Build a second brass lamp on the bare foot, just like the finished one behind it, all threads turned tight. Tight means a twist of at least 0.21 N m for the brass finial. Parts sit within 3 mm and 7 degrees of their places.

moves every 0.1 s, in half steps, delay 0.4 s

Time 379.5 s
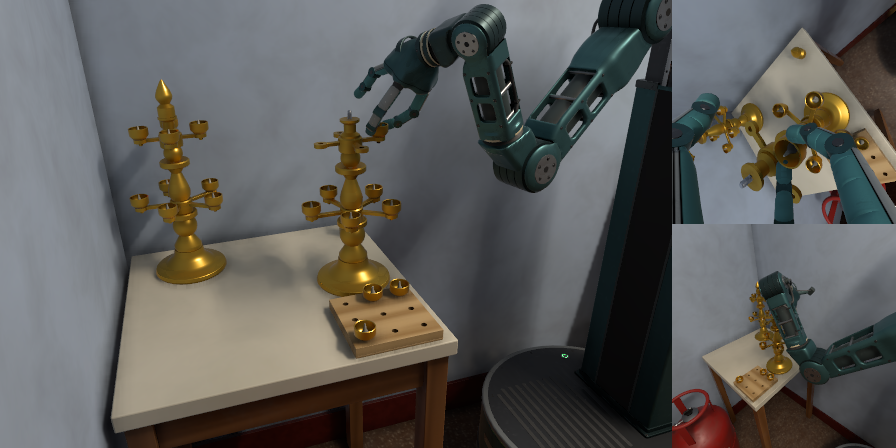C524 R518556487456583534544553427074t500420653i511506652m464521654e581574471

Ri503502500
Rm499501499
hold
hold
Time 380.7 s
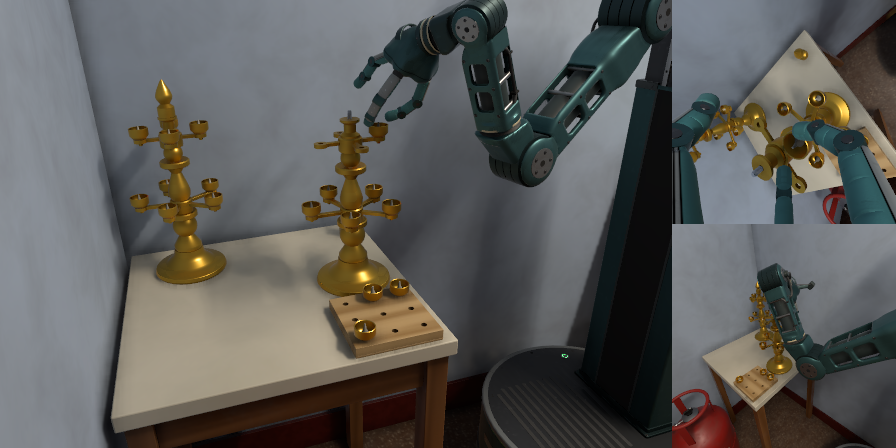C524 R518550485457583536545554429082t500420653i517510652m458524652e578570468

R497498450514490490500
R495504448514488490500
R493512448514488490500
R493518448514488490500
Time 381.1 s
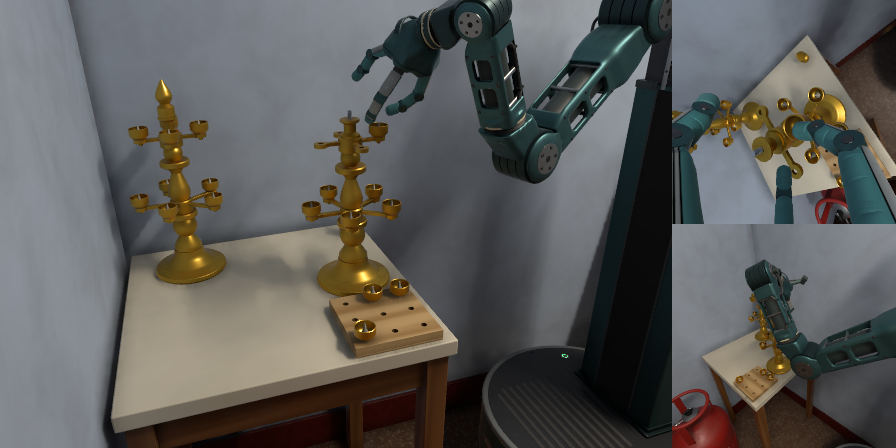C524 R518548477459581542551558437082t500420653i517510652m458524652e579567463

R493526448512488490500
R491534448512488490500
R489546446510488490500
R487556446508486490500
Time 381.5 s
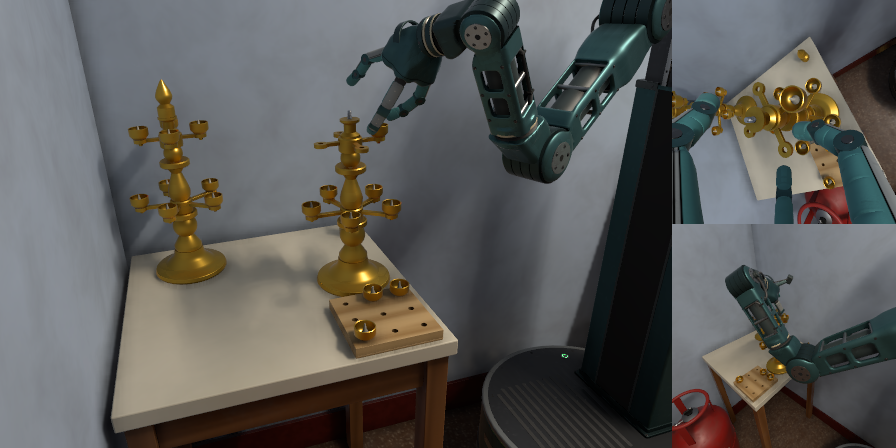C524 R516550468462580546559560446082t500420653i517510652m458524652e581566458

R485572440506484492500
R483588436504484494500
R483598434498486496500
R483602438492486500500
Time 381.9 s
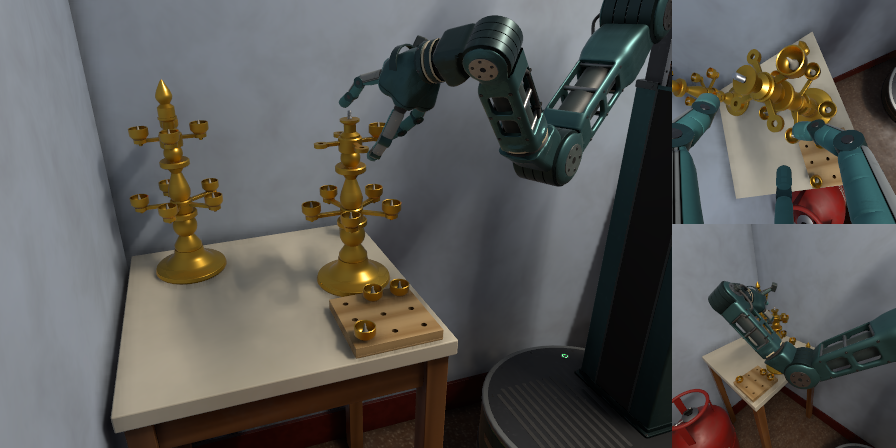C524 R514560455463579549569559458082t500420653i517510652m458524652e584567455

R485606442486488504500
R485608444482488506500
R485608448476490510500
R487608452472490511500
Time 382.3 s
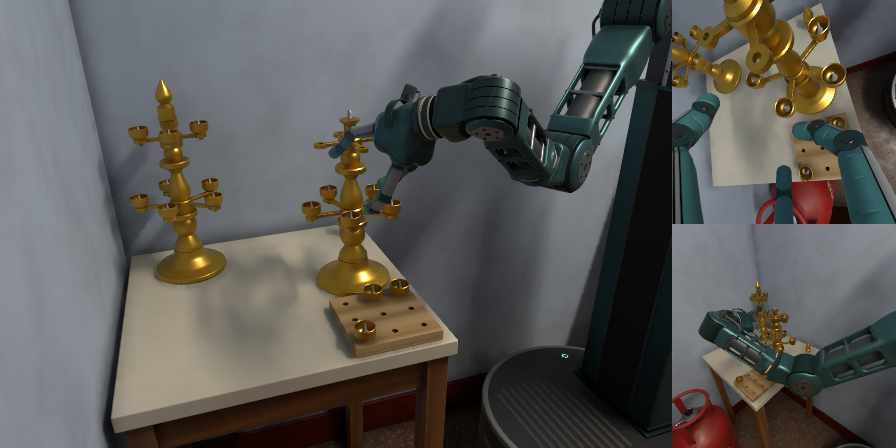C524 R510578444461580546574557464082t500420653i517510652m458524652e588569454

R489600460470492511500
R491586468472494509500
R492566478476498508500
R496544488482500506500
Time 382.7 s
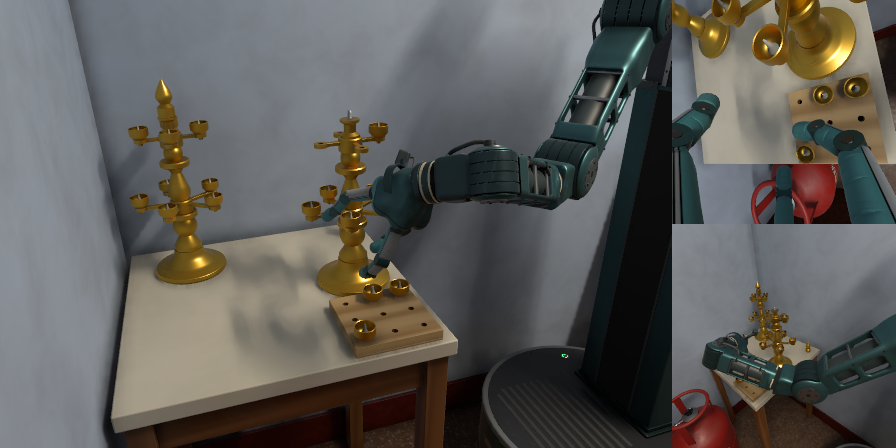C524 R507601432453583530573556461082t500420653i517510652m458524652e592573455

R498520494490500504500
hold
hold
hold
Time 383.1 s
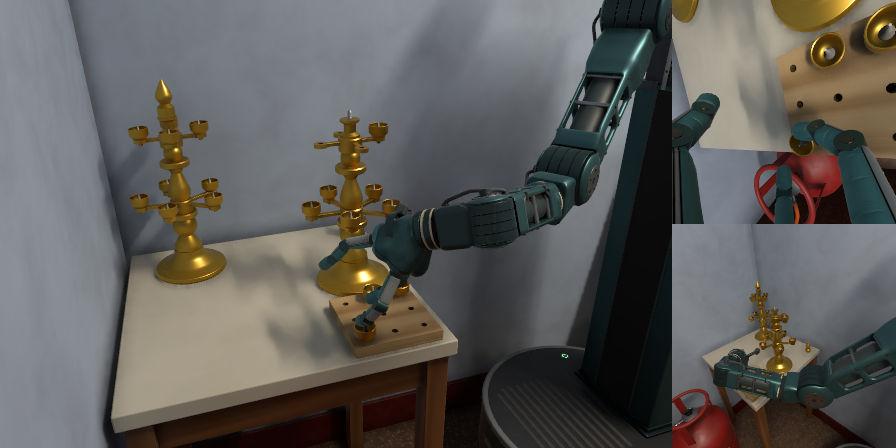C524 R506615427448584515571553453082t500420653i517510652m458524652e594576458

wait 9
R500518502
R502534502
R502538502
R502528500
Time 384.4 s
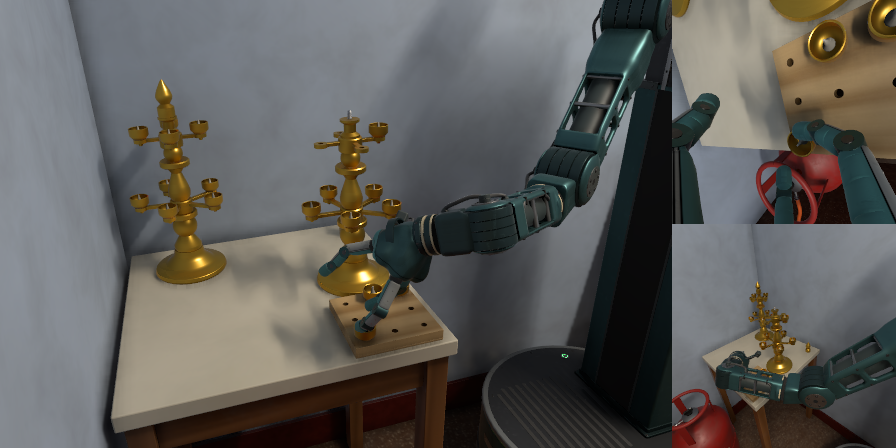C524 R506616426447584514571552453082t500420653i517510652m458524652e594577458

R500514500
hold
hold
hold
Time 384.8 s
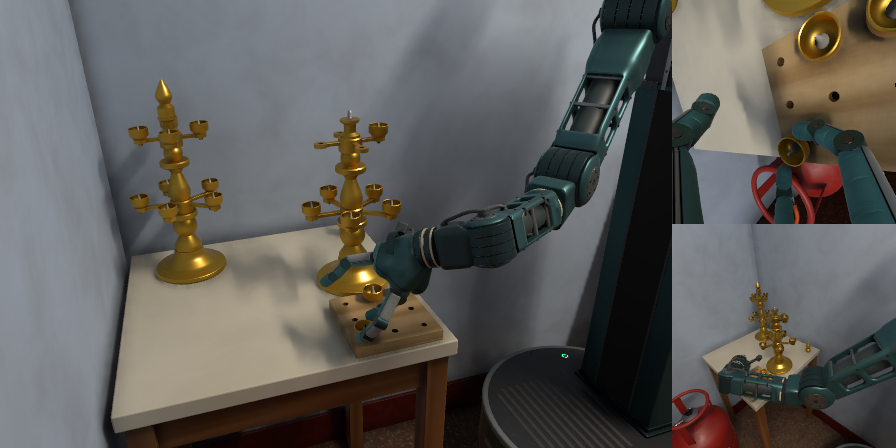C524 R506623427447584514571552453082t500420653i517510652m458524652e594577458

Ri497499500m505497500
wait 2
Ri497499500m504498500
Rm504498500
Ri497498500m504498500
